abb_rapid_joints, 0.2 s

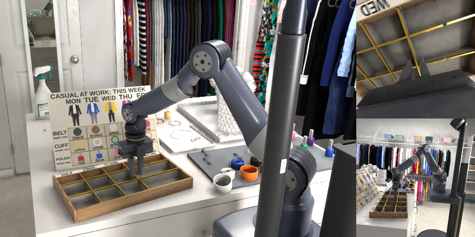R joints -35 48 74 0 57 26, 487 297 968, 0 0 -100, 16 -99 0, 20. Torso joints 580. Base. Camera -624 626 1592, 86 -37 -34, -39 -92 3
MoveAbsJ [-34.8,48.5,74.2,-0.1,57.4,25.9], vmax, fine, tool0;
g_MoveTo 20.4;
Set_torso [579.9];
Set_base [0.0,0.0,0.0];

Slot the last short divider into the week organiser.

MoveAbsJ [-33.8,45.1,74.5,-0.2,60.6,22.8], vmax, fine, tool0;
Set_base [0.0,-0.1,0.0];
